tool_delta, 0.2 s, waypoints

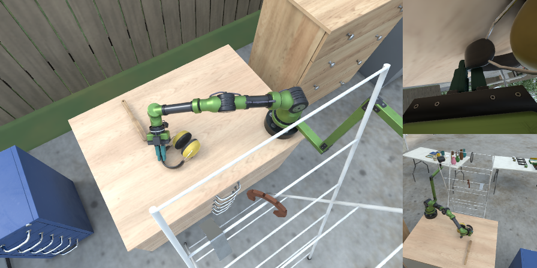R -176 1075 424, 10 70 -71, 99 -12 2, 12. Camera 1106, 0 89 45, 100 0 0

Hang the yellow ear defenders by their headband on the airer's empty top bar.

R498500498500500500488
